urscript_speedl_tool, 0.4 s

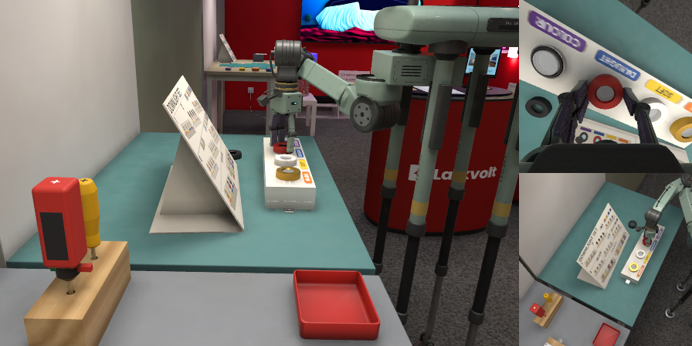R 78 327 1163, 0 100 0, 47 0 -88, 58. Base. Camera 413, 1 34 94, 100 -3 0

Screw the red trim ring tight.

speedl(in_tool([0.000, 0.002, 0.001, 0.00, 0.00, 2.08]), a=5)
rq_move(147)
set_base([0.000, 0.000, 0.000])
